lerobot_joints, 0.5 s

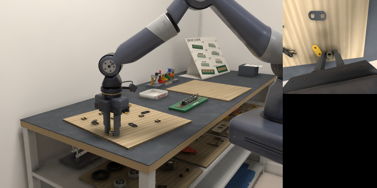R joints -52 61 64 0 55 123, 408 447 24, 1 0 -100, -95 -33 -1, 30. Torso joints 501. Base. Camera -371 875 381, 79 -56 -25, -57 -82 1
{"j1.pos": -52.1, "j2.pos": 60.5, "j3.pos": 63.7, "j4.pos": -0.2, "j5.pos": 55.3, "j6.pos": 123.2, "grip.pos": 27, "t1.pos": 501.4, "forward.pos": 0.0, "left.pos": 0.0, "turn_left.pos": 0.0}

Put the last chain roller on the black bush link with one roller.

{"j1.pos": -52.1, "j2.pos": 60.7, "j3.pos": 63.4, "j4.pos": -0.2, "j5.pos": 55.5, "j6.pos": 123.2, "grip.pos": 0, "t1.pos": 501.4, "forward.pos": -0.1, "left.pos": 0.1, "turn_left.pos": 0.0}
